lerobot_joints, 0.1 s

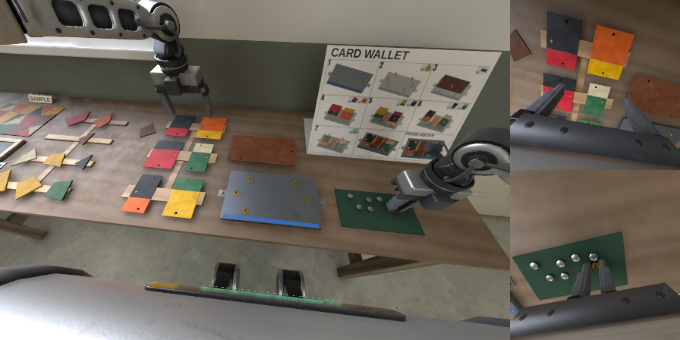R joints 63 82 -81 122 -103 77 -138, 331 -342 23, 0 0 -100, -1 -100 0, 15. L joints 110 36 -122 77 -69 75 33, 532 240 124, 0 0 -100, -1 -100 0, 106. Torso joints 330. Base. Head 5 54. Camera 113 7 434, 59 6 -81, 10 -100 0
{"right_j1.pos": 63.5, "right_j2.pos": 81.5, "right_j3.pos": -81.1, "right_j4.pos": 122.2, "right_j5.pos": -102.8, "right_j6.pos": 77.5, "right_j7.pos": -137.5, "right_grip.pos": 14, "left_j1.pos": 110.1, "left_j2.pos": 35.6, "left_j3.pos": -122.2, "left_j4.pos": 77.0, "left_j5.pos": -68.8, "left_j6.pos": 75.1, "left_j7.pos": 33.1, "left_grip.pos": 96, "t1.pos": 330.3, "forward.pos": 0.0, "left.pos": 0.0, "turn_left.pos": 0.0, "pan.pos": 5.5, "tilt.pos": 54.0}

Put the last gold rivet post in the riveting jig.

{"right_j1.pos": 63.4, "right_j2.pos": 81.5, "right_j3.pos": -81.0, "right_j4.pos": 122.2, "right_j5.pos": -102.8, "right_j6.pos": 77.5, "right_j7.pos": -137.5, "right_grip.pos": 0, "left_j1.pos": 110.1, "left_j2.pos": 35.6, "left_j3.pos": -122.2, "left_j4.pos": 77.0, "left_j5.pos": -68.8, "left_j6.pos": 75.1, "left_j7.pos": 33.1, "left_grip.pos": 96, "t1.pos": 330.2, "forward.pos": 0.0, "left.pos": -0.1, "turn_left.pos": 0.0, "pan.pos": 5.3, "tilt.pos": 53.9}
